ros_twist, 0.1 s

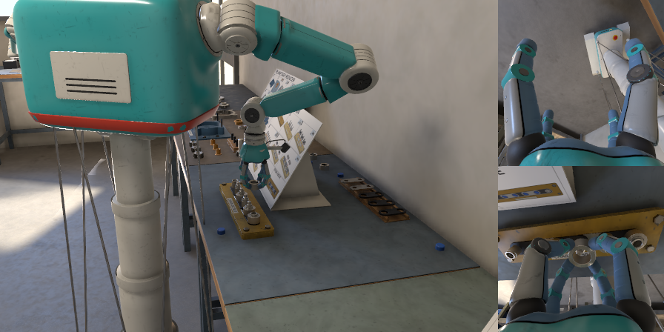R 214 -262 102, 8 3 -100, -92 40 -6, 29, tips 0 -20 122, 22 0 122, 0 22 122, -20 0 122. L 323 228 222, -1 0 -100, 50 -87 -1, 126, tips 0 73 123, 73 0 123, 0 -73 123, -73 0 123. Base. Camera -964 -624 597, 90 29 -34, 30 -95 -1

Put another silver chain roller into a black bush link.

right_twist: {linear: {x: 0.180, y: 0.154, z: -0.003}, angular: {x: 0.00, y: 0.00, z: 0.69}}
right_gripper: {position: 0.014}
right_thumb: {thumb_x: 0.000, thumb_y: 0.000, thumb_z: 0.000}
right_index: {index_x: 0.000, index_y: 0.000, index_z: 0.000}
right_middle: {middle_x: 0.000, middle_y: 0.000, middle_z: 0.000}
right_ring: {ring_x: 0.000, ring_y: 0.000, ring_z: 0.000}
left_twist: {linear: {x: 0.000, y: 0.000, z: 0.000}, angular: {x: 0.00, y: 0.00, z: 0.00}}
left_gripper: {position: 0.126}
left_thumb: {thumb_x: 0.000, thumb_y: 0.000, thumb_z: 0.000}
left_index: {index_x: 0.000, index_y: 0.000, index_z: 0.000}
left_middle: {middle_x: 0.000, middle_y: 0.000, middle_z: 0.000}
left_ring: {ring_x: 0.000, ring_y: 0.000, ring_z: 0.000}
cmd_vel: {linear: {x: 0.000, y: 0.000}, angular: {z: 0.00}}
